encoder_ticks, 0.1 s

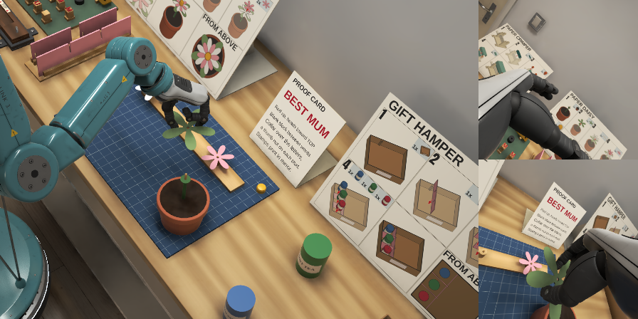R joints -16 32 12 119 3 -81 48, 334 -473 166, -4 -9 -100, 71 -70 3, 19, tips 15 23 124, 16 70 126, 6 43 73. L joints -19 18 -18 131 8 -19 91, 390 87 330, 46 -88 -6, -88 -47 3, 96, tips 15 12 123, 21 -106 124, 4 -106 125. Torso joints 467. Base. Camera -406 -970 1236, 55 27 -79, 58 -80 12
1861,2418,2185,3406,2077,1132,2598,19,15,23,124,16,70,126,6,43,73,1835,2256,1846,3534,2137,1835,3089,96,15,12,123,21,-106,124,4,-106,125,467,0,0,2048

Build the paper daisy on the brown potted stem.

1824,2410,2253,3444,2076,1069,2623,18,15,24,124,16,69,125,6,43,73,1834,2256,1847,3534,2136,1835,3089,96,15,12,123,21,-106,124,4,-106,125,467,0,0,2048
